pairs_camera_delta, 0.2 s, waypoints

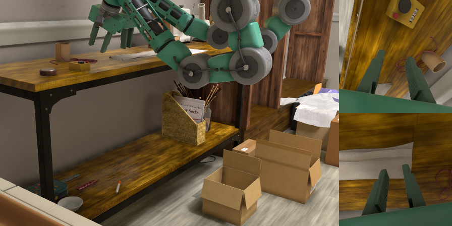R -176 -259 1561, -15 92 37, -44 27 -85, 27. L -253 -225 1355, -38 78 50, -83 -53 20, 40. Base. Camera 1024, 3 -96 -28

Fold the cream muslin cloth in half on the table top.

R: position x=+20 y=-5 z=+19 rotation rx=+2.3 ry=-9.8 rz=-3.5 | L: position x=+1 y=+0 z=+0 rotation rx=-0.2 ry=+0.0 rz=-0.2 | base forward=+0 left=+0 turn_left=+0.0
